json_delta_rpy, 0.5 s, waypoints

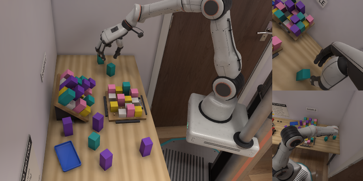R 675 -185 124, 7 -7 -100, 87 49 3, 46, tips 21 33 177, 33 100 178, 9 100 178, -14 57 94, -30 55 85. Base. Camera 381 932 892, 8 -75 -66, -97 -20 12

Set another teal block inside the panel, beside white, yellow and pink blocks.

{"arm": {"position": {"x": 71.2, "y": -78.9, "z": -15.0}, "rotation": {"roll": -3.5, "pitch": -2.0, "yaw": 3.4}, "thumb": {"thumb_x": 0.1, "thumb_y": 0.1, "thumb_z": 0.0}, "index": {"index_x": 0.0, "index_y": 0.1, "index_z": 0.0}, "middle": {"middle_x": 0.0, "middle_y": -0.5, "middle_z": 0.0}, "ring": {"ring_x": 0.0, "ring_y": 0.1, "ring_z": -0.1}, "little": {"little_x": -0.1, "little_y": 0.4, "little_z": -0.3}}, "base": {"forward": -0.1, "left": -0.1, "turn_left": 0.0}}
